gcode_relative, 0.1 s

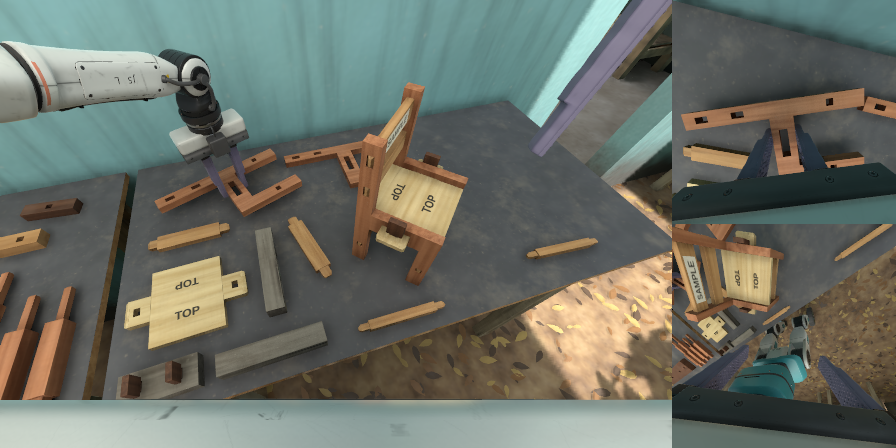R 324 -253 347, -26 32 -91, -48 -86 -16, 128. L 599 242 42, 0 0 -100, 61 -79 0, 39. Base. Head 0 54. Camera 143 0 524, 58 0 -81, 0 -100 0

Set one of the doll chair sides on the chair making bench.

T2 G91 G1 X0.3 Y-0.1 Z-1.4 A0.0 B0.1 C0.3 S29.4
